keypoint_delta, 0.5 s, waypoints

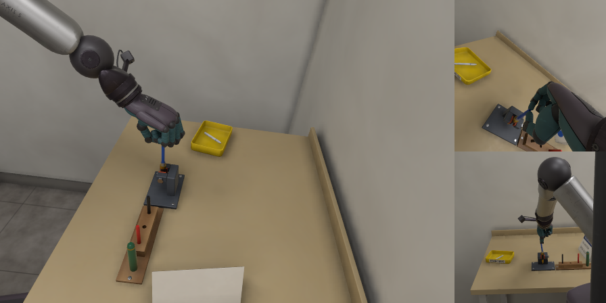R -93 438 569, 8 100 0, 100 -8 -6, 0, tips 18 34 106, 19 52 107, 6 43 74, -10 40 65, -21 39 59. Camera 582, 7 61 79, 99 -12 0

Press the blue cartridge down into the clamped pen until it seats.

R500519499499500500499500500t500504498i500497499m500500498r500500497l500500497
